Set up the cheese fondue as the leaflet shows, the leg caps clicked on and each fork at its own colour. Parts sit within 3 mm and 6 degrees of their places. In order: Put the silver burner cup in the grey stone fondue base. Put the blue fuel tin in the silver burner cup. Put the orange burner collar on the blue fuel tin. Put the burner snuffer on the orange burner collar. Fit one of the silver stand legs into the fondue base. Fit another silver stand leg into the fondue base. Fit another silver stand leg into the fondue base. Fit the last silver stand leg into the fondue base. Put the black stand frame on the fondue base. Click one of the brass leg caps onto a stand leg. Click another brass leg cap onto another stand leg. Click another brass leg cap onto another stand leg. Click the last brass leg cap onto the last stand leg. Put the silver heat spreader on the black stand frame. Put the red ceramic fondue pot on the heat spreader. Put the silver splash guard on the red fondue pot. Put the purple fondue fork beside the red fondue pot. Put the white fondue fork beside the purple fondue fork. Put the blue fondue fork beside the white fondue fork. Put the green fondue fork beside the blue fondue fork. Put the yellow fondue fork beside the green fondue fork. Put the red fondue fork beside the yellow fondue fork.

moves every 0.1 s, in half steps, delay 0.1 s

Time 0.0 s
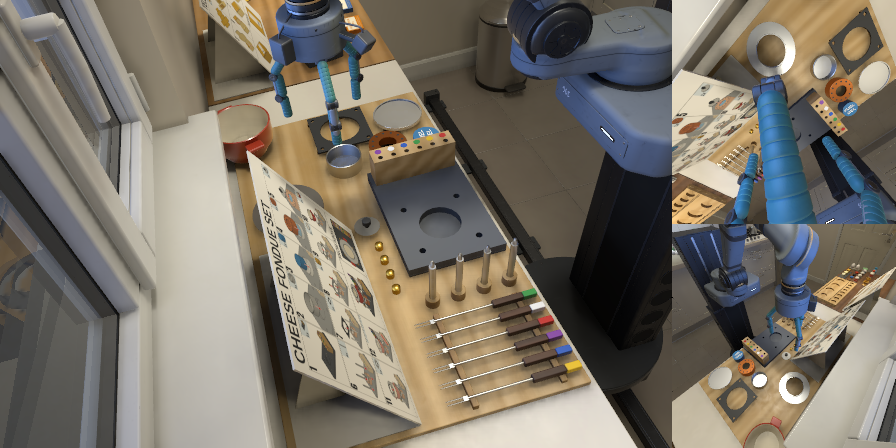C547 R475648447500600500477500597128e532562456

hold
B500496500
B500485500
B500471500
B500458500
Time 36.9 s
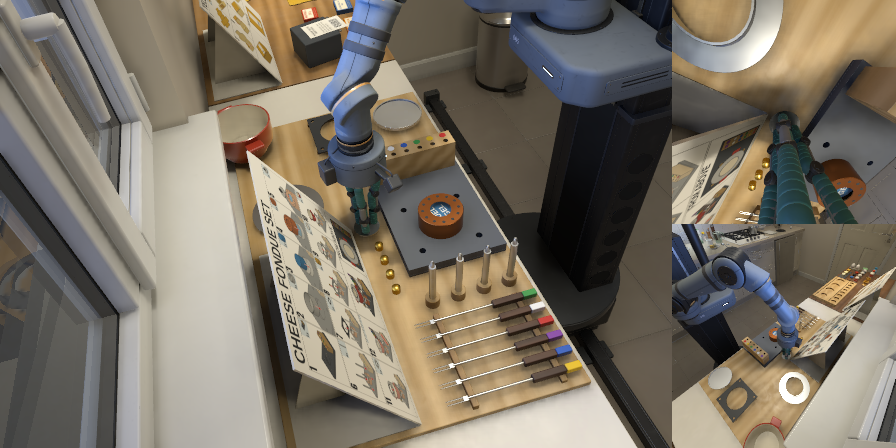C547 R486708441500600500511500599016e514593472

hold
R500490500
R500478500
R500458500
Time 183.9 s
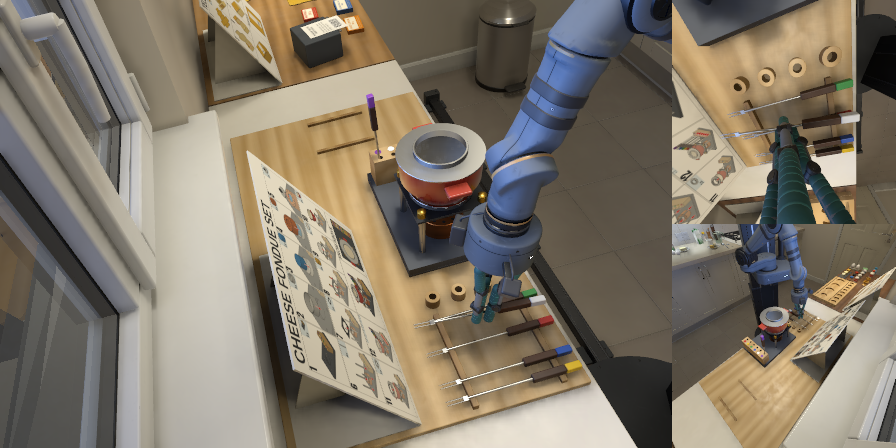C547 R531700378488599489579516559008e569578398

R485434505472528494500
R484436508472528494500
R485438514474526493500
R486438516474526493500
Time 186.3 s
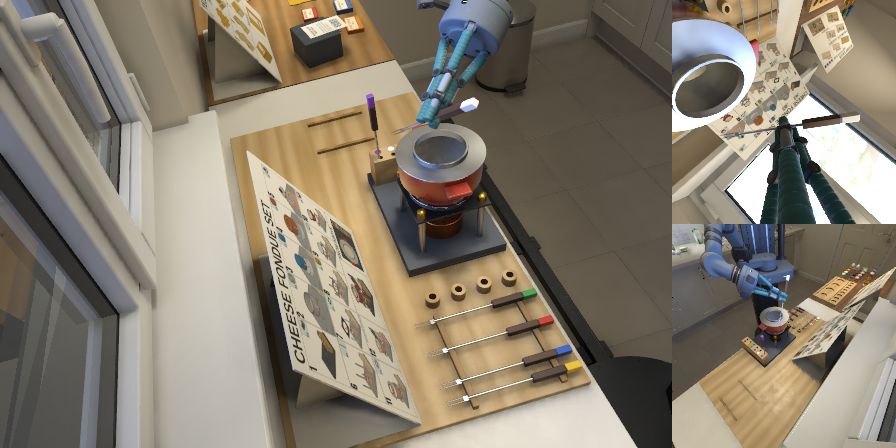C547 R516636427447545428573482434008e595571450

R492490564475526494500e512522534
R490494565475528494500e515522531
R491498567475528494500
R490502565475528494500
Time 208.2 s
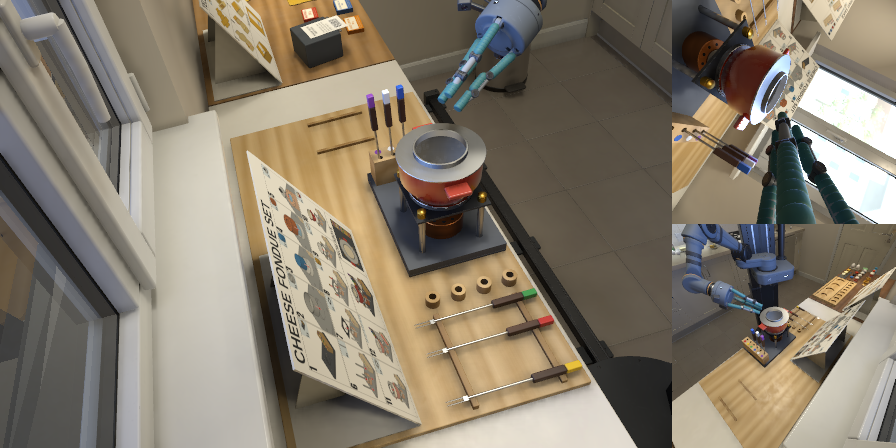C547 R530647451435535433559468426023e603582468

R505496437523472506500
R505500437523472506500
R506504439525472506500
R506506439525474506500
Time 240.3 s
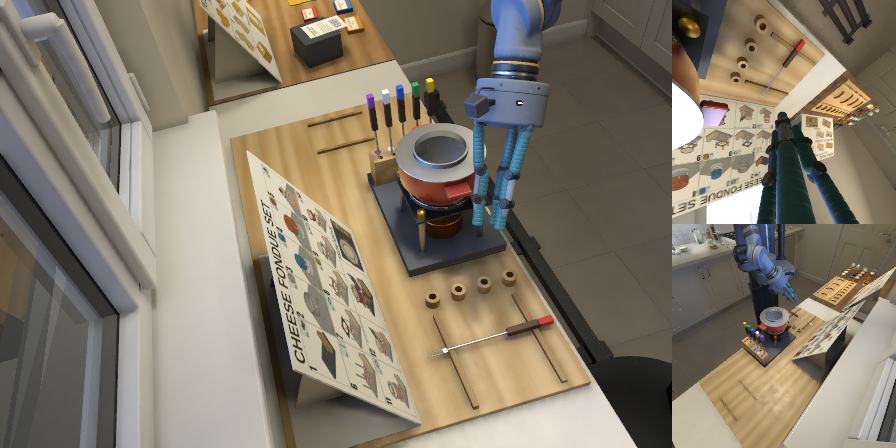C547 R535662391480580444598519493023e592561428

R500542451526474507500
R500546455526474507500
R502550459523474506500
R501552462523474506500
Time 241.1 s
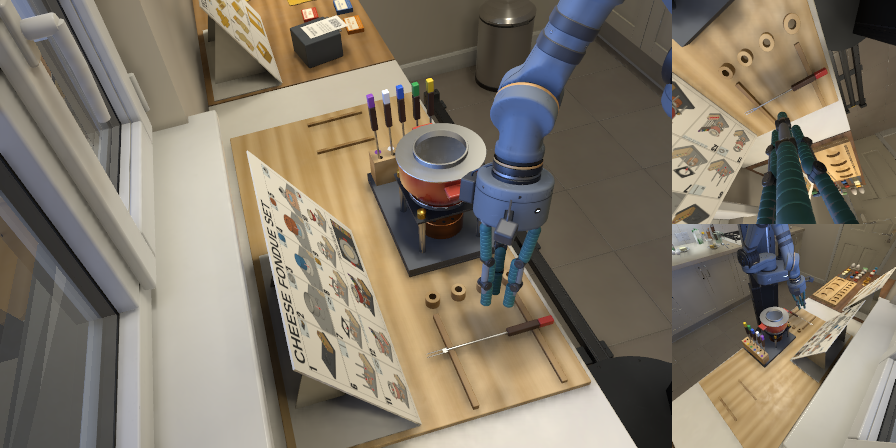C547 R535685373489595472589522540023e576565407

R498558487526474507500
R499554494526476507500
R500538496521480505500
R499522498513486505500
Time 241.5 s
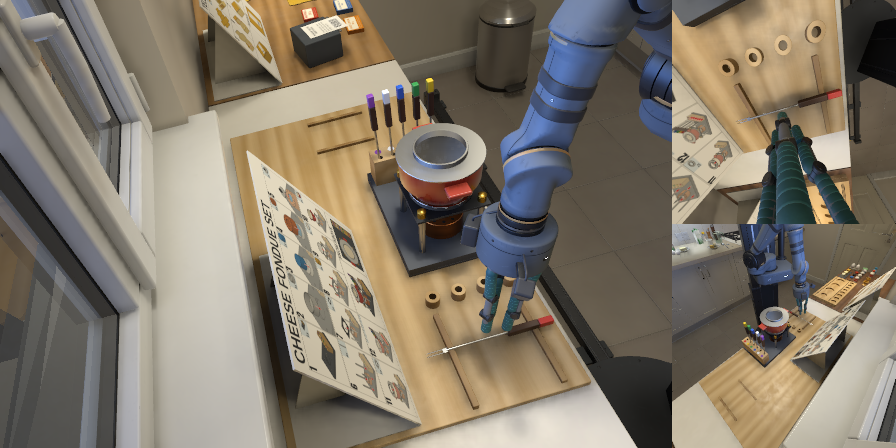C547 R535697371488599488578516560023e565570393

R503516501511488504500
R503516501513488503500
R501516502510492502500
R500514500
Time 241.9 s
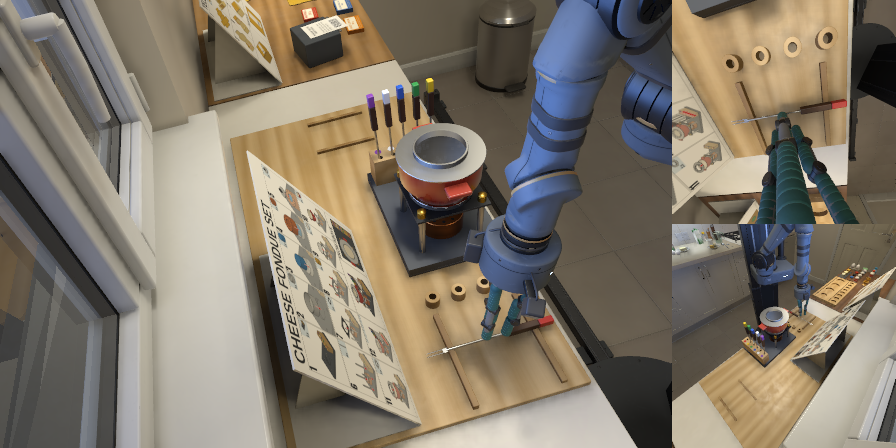C547 R535700371487599495572513568023e556569381

R504508504503500501500
hold
R500502500
hold
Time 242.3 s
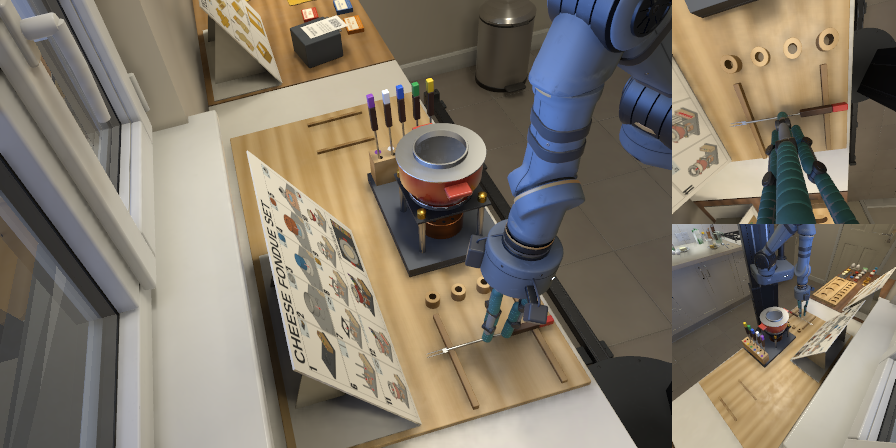C547 R535702371486599497572512569023e553571378

hold
R500506500e504508504
R500516500e505518506
R501526502e499524503
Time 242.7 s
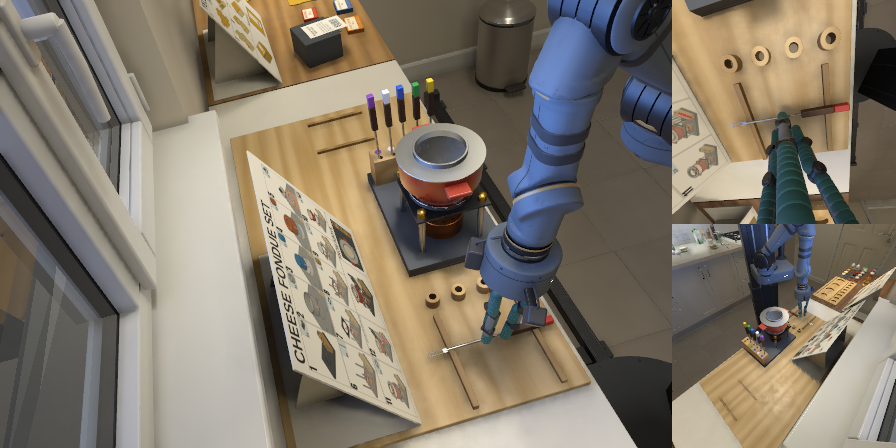C547 R535703371486599497572512569023e554571378

R500532500e496530500
R499528498e498526501
R500518500
R500508500
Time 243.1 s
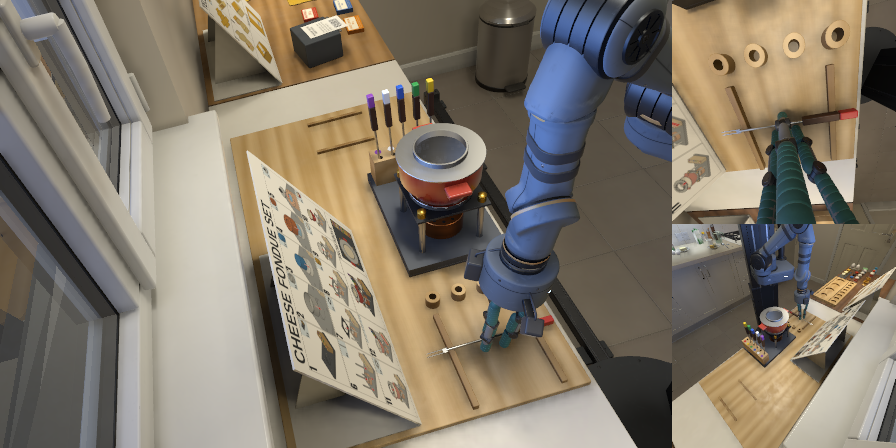C547 R535709371487599497572512569023e553577378

R500502500
hold
hold
R500500500500500500477
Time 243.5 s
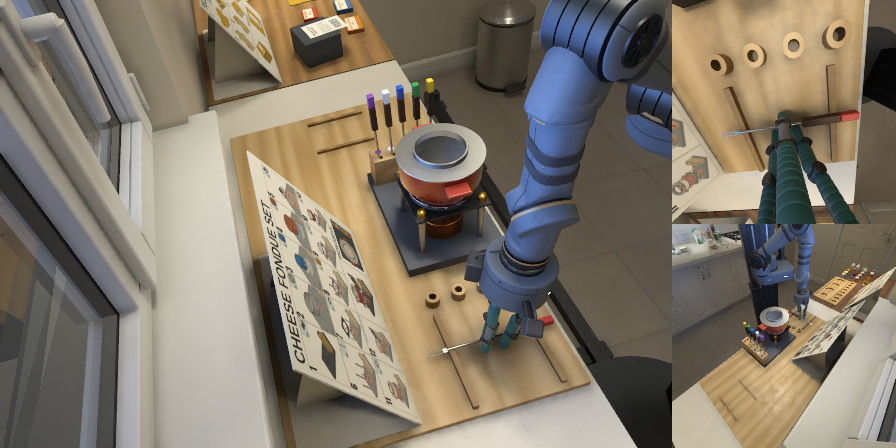C547 R535710371486599497572512569023e553579378

hold
hold
hold
hold
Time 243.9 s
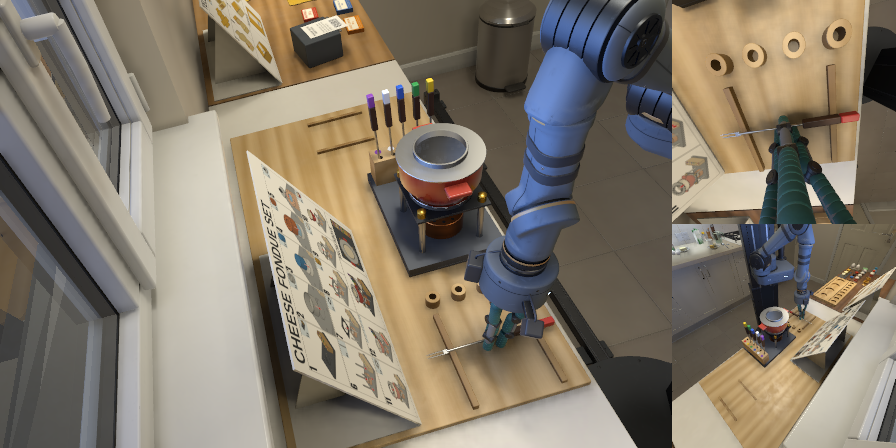C547 R535710371486599497572512569010e553579378

hold
hold
hold
hold
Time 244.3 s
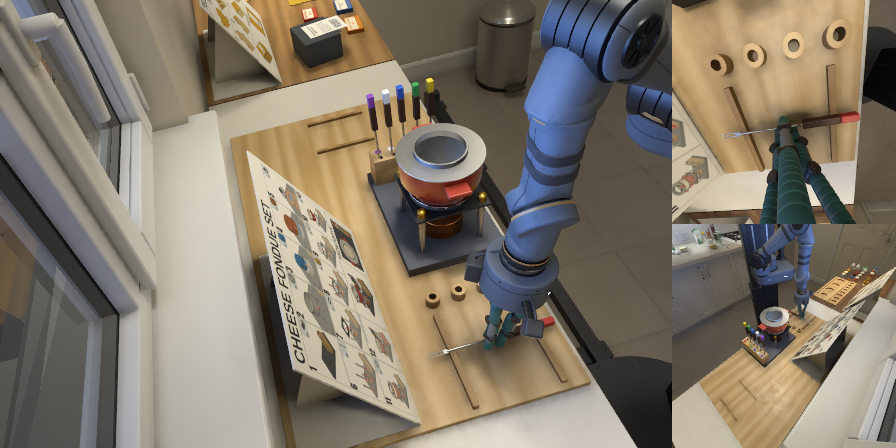C547 R535710371486599497572512569008e553579378

hold
R500486500
R500470500497502499500
R500452500489512496500
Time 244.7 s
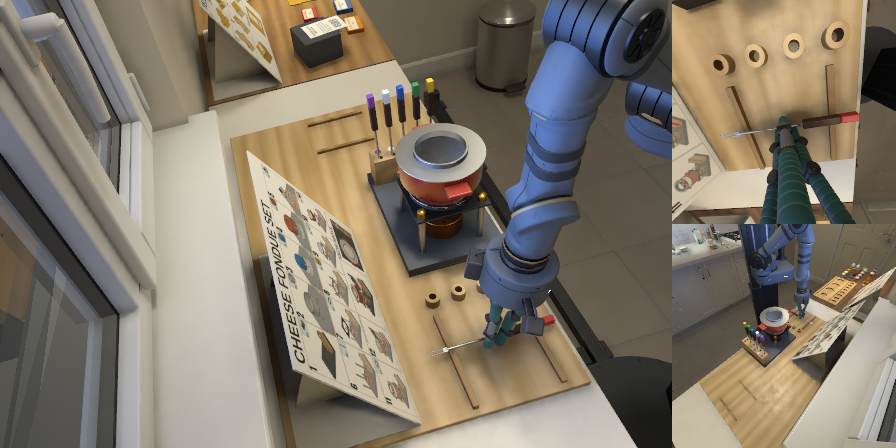C547 R535708371486599496572512568008e553577378

R501438502481522494500
R503430505475526494500
R503426505472526494500
R501422502471526492500
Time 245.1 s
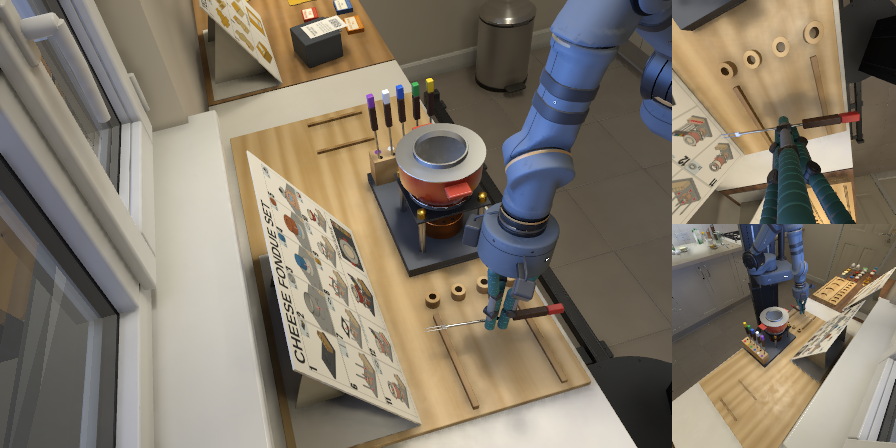C547 R536694372488598485582519554008e565570393

R497426504471526492500
R498428510472526494500
R501428515474526493500
R501428520474528493500
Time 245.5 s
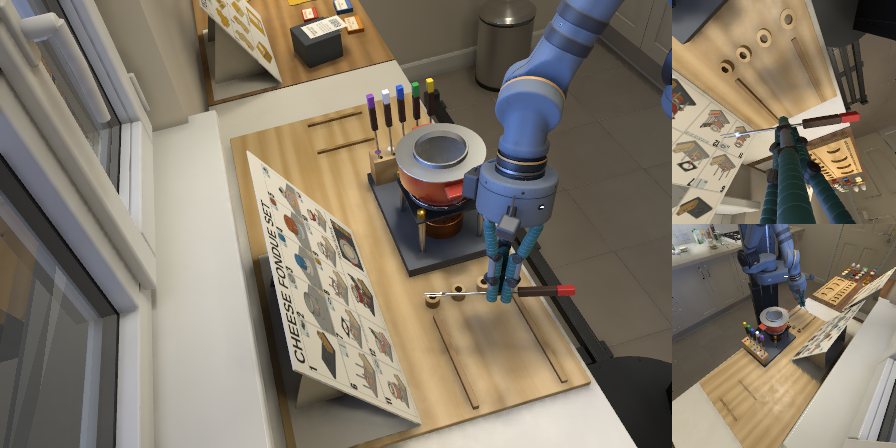C547 R536678373488594468592523532008e579564408

R501432520474526493500
R501432524474526493500
R501434529474526493500
R502436532472526494500
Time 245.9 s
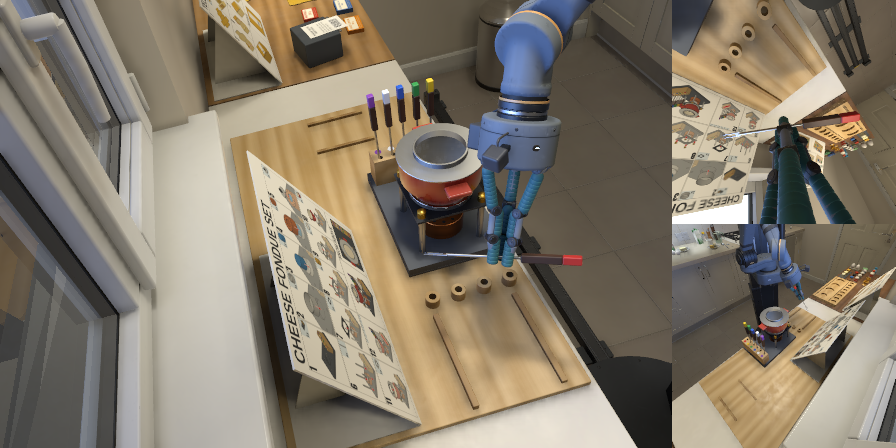C547 R536662378484587453597522508008e590560417

R502438537474526493500
R502440541474528493500
R502444544474526493500
R501448548474526493500
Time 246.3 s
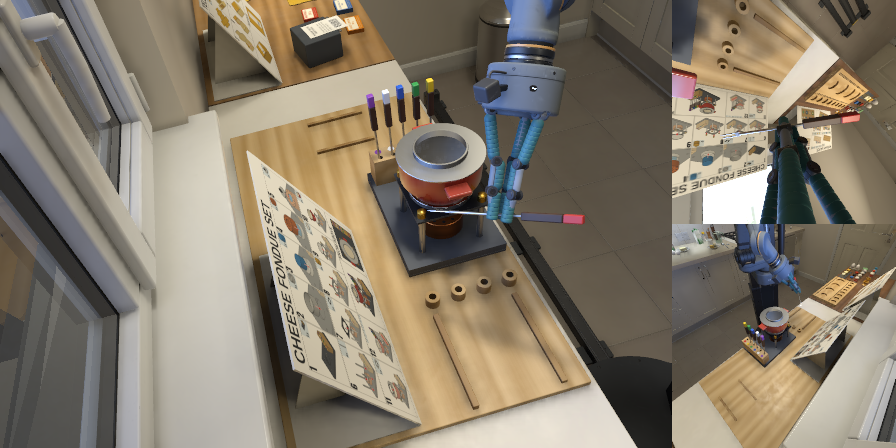C547 R537649387477577441597517484008e600557425

R503452552474526493500
R503458556475526494500
R503462561475526494500
R502466564474526493500
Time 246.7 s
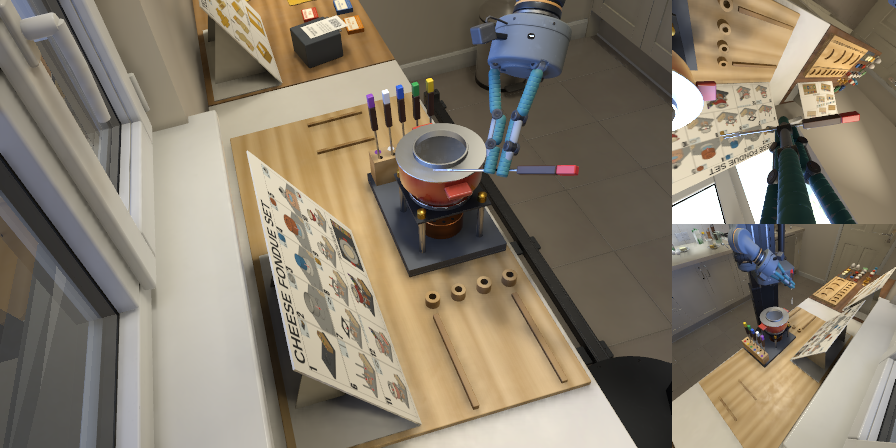C547 R537638399467566432592508462008e606557430

R502470564474526493500
R501476566474526493500
R502482568475526494500
R501486571475526494500
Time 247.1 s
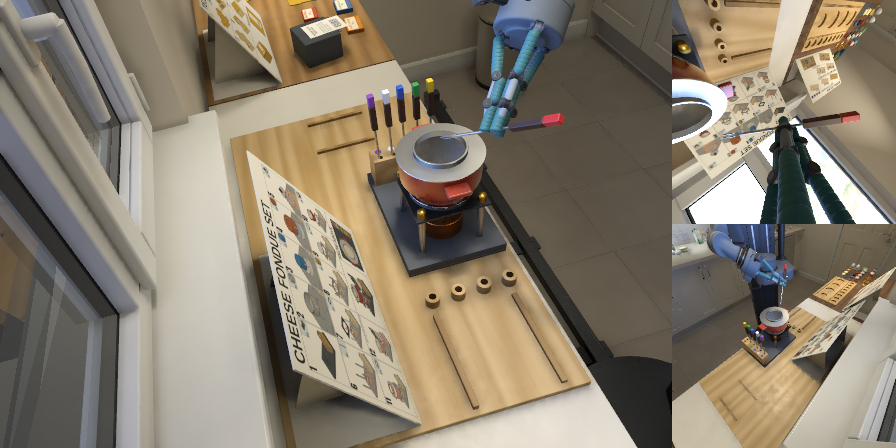C547 R538632413456554428583494445008e609558438

R501490571475526494500
R501496571474528493500
R500500573474528493500
R500504573475526494500e512526547
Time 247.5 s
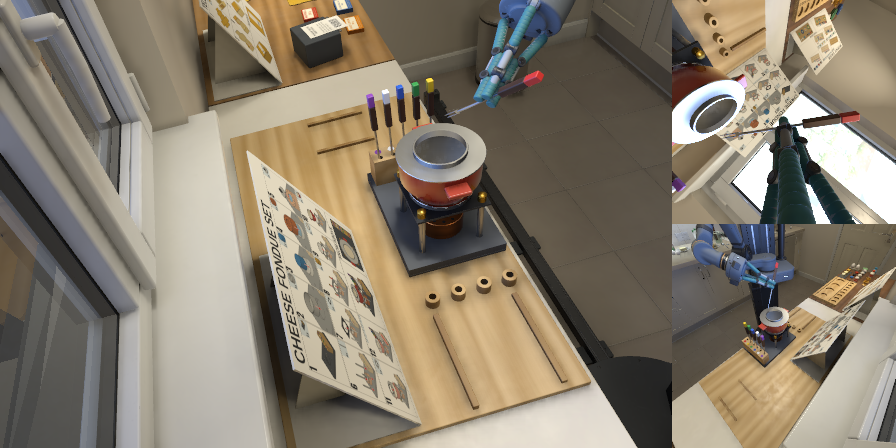C547 R538630429444542429569478432008e611562447

R500508572477526494500
R499512570477528494500
R497516571475528494500
R496520569475526494500
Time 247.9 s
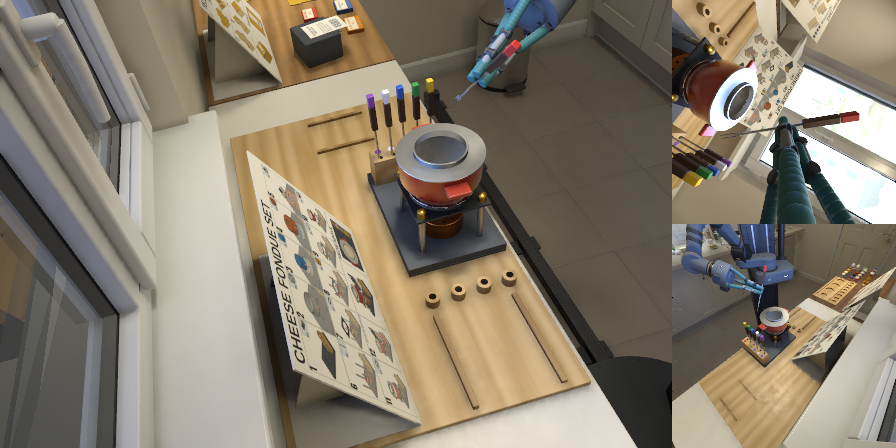C547 R538632445432532434554461425008e612568457

R496522569477528494500
R495528567477528494500
R494532565474528493500
R491536563474528493500
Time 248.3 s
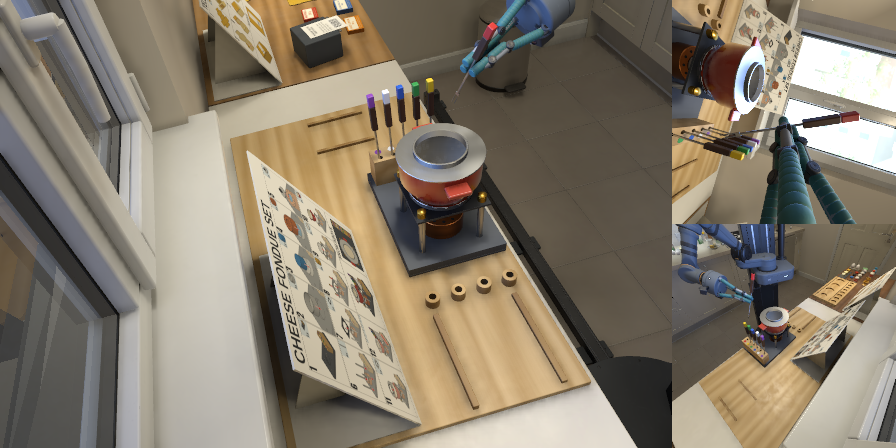C547 R537638460420523444536444425008e613575467

R491542558477528494500
R488548553477526494500
R485552547476526492500
R483552537476528492500
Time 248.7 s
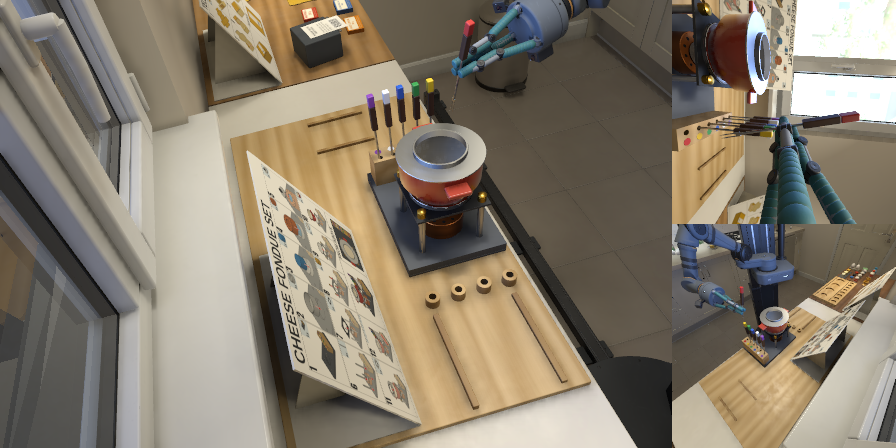C547 R535647473412517457519429433008e613584476

R482552527476528492500
R483544515476528492500
R486536507479526493500
R490524503487516495500
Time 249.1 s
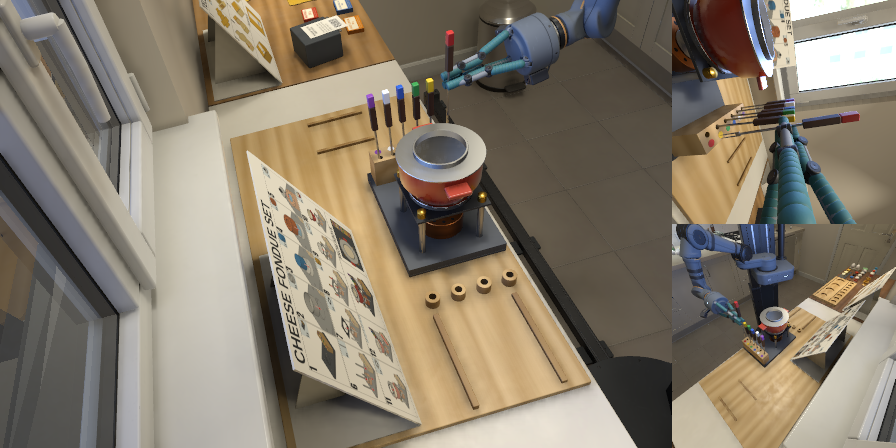C547 R531658479405515473502416445008e610591480

R494512501
R497506499
hold
hold
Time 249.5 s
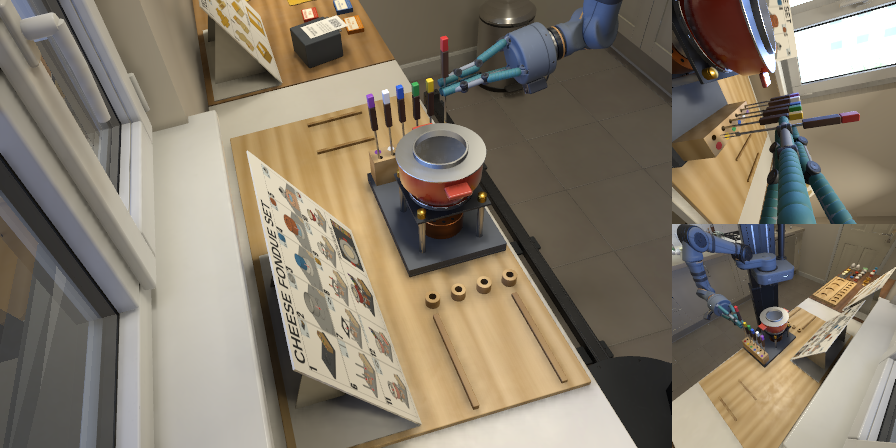C547 R530661479404515477499414448007e608593481

hold
hold
R500506500
R500512500500498500500
R499518498
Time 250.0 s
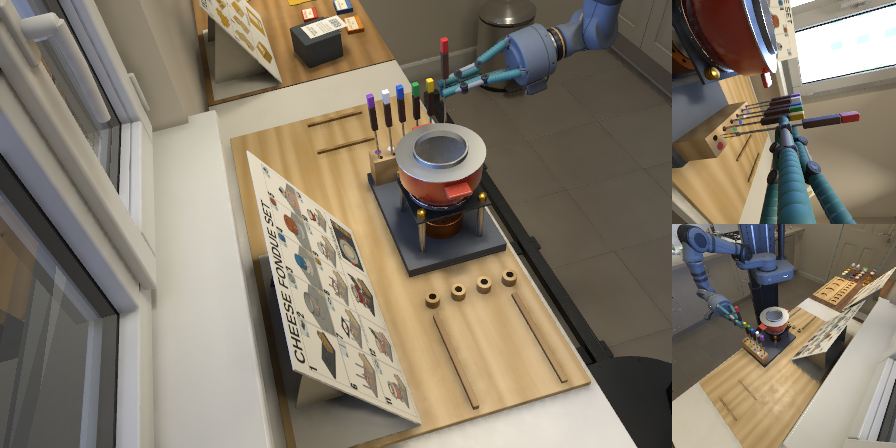C547 R530662479404516476499414448007e608593481

R500524500
R500532500
R500538500
R500542500
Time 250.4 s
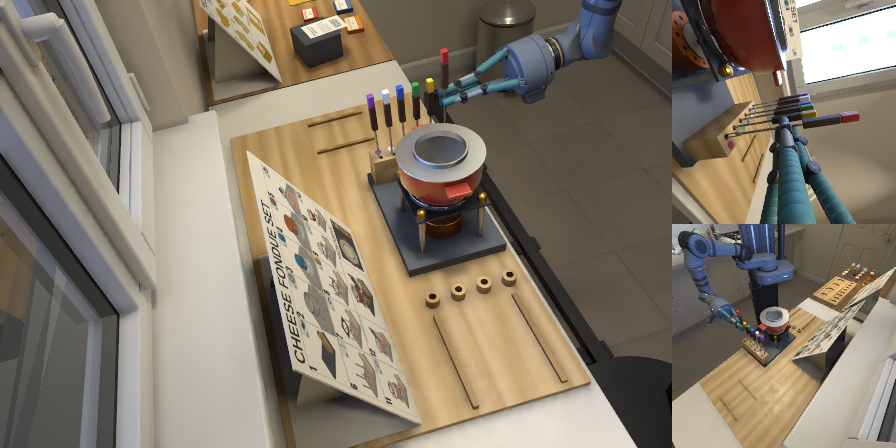C547 R530667479404515475500414448008e607598483

R502544499
R500542500
R499538498
R499528498
